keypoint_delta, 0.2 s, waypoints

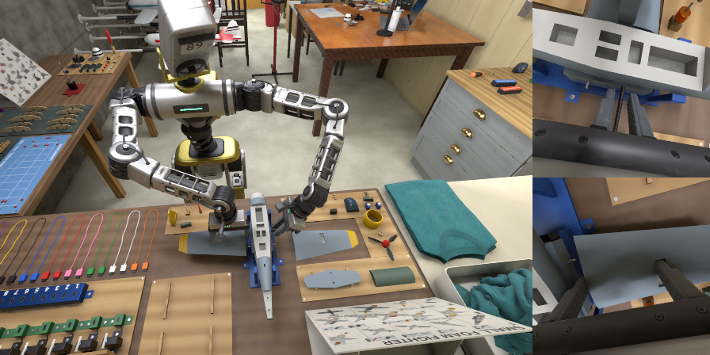R -121 778 459, 0 100 1, -99 0 -11, 97. L 37 780 490, -54 84 -5, -10 0 100, 20. Base. Camera 851, 0 72 69, 100 0 0

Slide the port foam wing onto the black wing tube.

R501500501494502498503500499 L500498500500500500500500500 B500500500
